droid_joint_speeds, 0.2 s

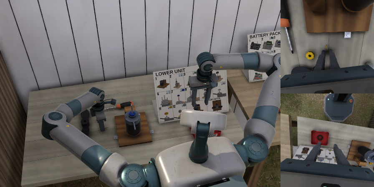R joints 112 45 -87 125 -67 95 -94, 457 -195 1106, 0 0 -100, 9 100 0, 54. L joints 96 41 -114 89 -85 70 -42, 661 287 852, 0 0 -100, -100 -3 0, 17. Torso joints 683. Camera -557 356 2287, 69 -17 -70, -27 -96 -3

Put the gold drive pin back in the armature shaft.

[0.00, 0.00, 0.00, -0.01, 0.00, 0.00, 0.00, 0.58, -0.01, -0.01, 0.00, -0.02, 0.01, 0.01, -0.06, 1.00, 0.000]
